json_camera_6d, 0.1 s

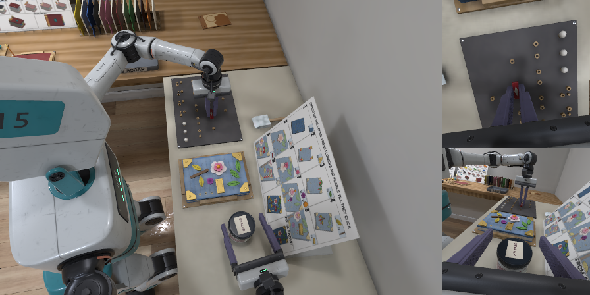R 64 222 799, -27 -65 71, 96 -22 16, 105. L -39 -139 1082, -4 49 87, -99 12 -11, 13. Base. Camera 898, 3 -49 -87
{"right": {"position": [0.064, 0.222, 0.799], "rotation": [-0.053, -0.726, -0.685, 0.961, -0.225, 0.164], "gripper": 0.105}, "left": {"position": [-0.039, -0.139, 1.082], "rotation": [0.157, 0.861, -0.483, -0.987, 0.119, -0.109], "gripper": 0.013}, "base": [0.000, 0.000, 0.000]}

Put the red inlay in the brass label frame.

{"right": {"position": [0.064, 0.222, 0.799], "rotation": [-0.054, -0.727, -0.685, 0.960, -0.226, 0.165], "gripper": 0.105}, "left": {"position": [-0.038, -0.145, 1.072], "rotation": [0.157, 0.861, -0.483, -0.987, 0.119, -0.109], "gripper": 0.008}, "base": [0.000, 0.000, 0.000]}
